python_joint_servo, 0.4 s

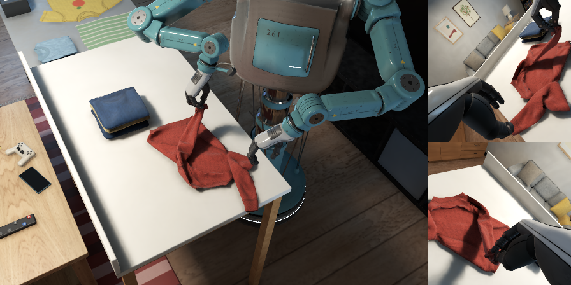R joints 46 54 -66 141 41 -111 118, 306 -227 149, -19 18 -97, 69 -67 -26, 0, tips 11 48 121, 22 55 125, 4 55 125. L joints 71 28 -78 92 70 -55 1, 494 24 175, 0 0 -100, -49 87 0, 40, tips 15 -19 124, 21 -74 125, 4 -74 125. Torso joints 419. Base. Camera 1305 73 1171, -63 -16 -76, -28 96 3
right.servo_j([0.798, 0.942, -1.152, 2.466, 0.724, -1.941, 2.058])
right.gripper.move(0.000)
right.move_thumb(0.011, 0.048, 0.121)
right.move_index(0.022, 0.055, 0.125)
right.move_middle(0.004, 0.055, 0.125)
left.servo_j([1.237, 0.481, -1.354, 1.602, 1.221, -0.965, 0.019])
left.gripper.move(0.040)
left.move_thumb(0.015, -0.019, 0.124)
left.move_index(0.021, -0.074, 0.125)
left.move_middle(0.004, -0.074, 0.125)
torso.move(0.419)
base.move(0.000, 0.000, 0.000)

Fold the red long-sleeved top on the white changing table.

right.servo_j([0.809, 0.930, -1.159, 2.455, 0.719, -1.929, 2.019])
right.move_thumb(0.019, 0.075, 0.104)
right.move_index(0.019, 0.032, 0.112)
right.move_middle(0.004, 0.044, 0.118)
left.servo_j([1.237, 0.481, -1.353, 1.600, 1.223, -0.965, 0.016])
base.move(0.004, 0.006, -0.033)
